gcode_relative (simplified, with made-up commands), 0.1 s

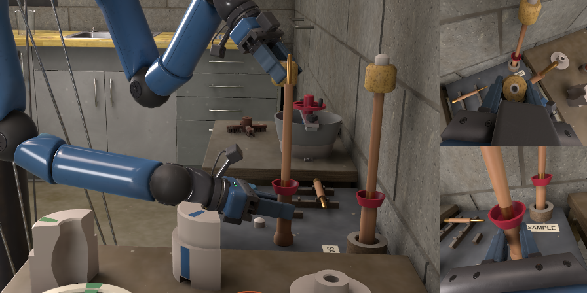R 615 -56 832, 82 51 -27, 53 -85 0, 25. L 593 8 1079, 69 -21 -70, -30 -95 -1, 41. Base. Camera 850 -1054 1244, -33 90 -28, 94 35 1

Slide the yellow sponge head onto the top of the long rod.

T1 G91 G1 X0.0 Y0.0 Z0.0 A0.0 B0.0 C0.0 S0.1
T2 G91 G1 X0.3 Y-13.9 Z20.6 A0.0 B-0.1 C1.3 S40.3
